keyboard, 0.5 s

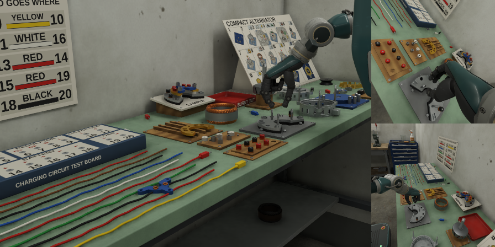R 254 288 1238, 0 100 0, -97 1 25, 21, tips 15 28 125, 24 65 126, 6 65 126, -10 40 66, -21 39 60. Base. Camera 368, -1 27 96, 100 4 0

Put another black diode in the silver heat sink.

> a66 f7 s91 e6
